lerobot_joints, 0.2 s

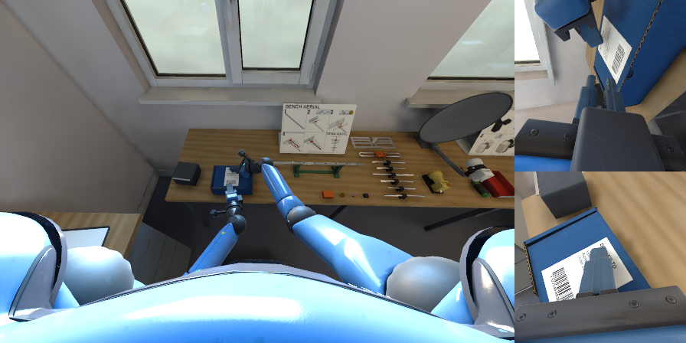R joints -22 29 50 53 -51 106, 618 149 104, 27 78 -57, 95 -32 0, 0. L joints -31 -16 102 -68 -50 -17, 493 149 130, 90 28 -33, -35 0 -94, 14. Torso joints 660. Base. Camera 102 2 873, 55 1 -84, 3 -100 0
{"right_j1.pos": -21.9, "right_j2.pos": 29.2, "right_j3.pos": 50.4, "right_j4.pos": 53.2, "right_j5.pos": -50.9, "right_j6.pos": 106.1, "right_grip.pos": 0, "left_j1.pos": -31.4, "left_j2.pos": -16.2, "left_j3.pos": 101.9, "left_j4.pos": -68.0, "left_j5.pos": -49.8, "left_j6.pos": -17.1, "left_grip.pos": 15, "t1.pos": 660.2, "forward.pos": 0.0, "left.pos": 0.0, "turn_left.pos": 0.0}

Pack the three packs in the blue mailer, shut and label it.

{"right_j1.pos": -22.9, "right_j2.pos": 24.1, "right_j3.pos": 58.7, "right_j4.pos": 50.7, "right_j5.pos": -52.2, "right_j6.pos": 110.2, "right_grip.pos": 0, "left_j1.pos": -32.4, "left_j2.pos": -17.5, "left_j3.pos": 104.6, "left_j4.pos": -67.3, "left_j5.pos": -51.3, "left_j6.pos": -18.3, "left_grip.pos": 15, "t1.pos": 660.3, "forward.pos": 0.1, "left.pos": 0.0, "turn_left.pos": 0.0}
